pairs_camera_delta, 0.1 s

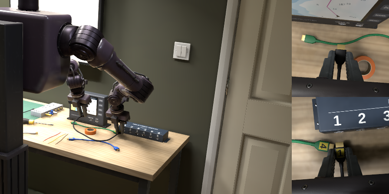R -132 173 1900, 7 83 56, 91 18 -37, 19. L -326 87 1933, 9 79 60, 92 17 -36, 19. Base. Camera 1466, 8 -96 -27

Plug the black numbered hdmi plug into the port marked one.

R: position x=+1 y=+0 z=+1 grip=-17 | L: position x=+0 y=+0 z=+0 grip=-19
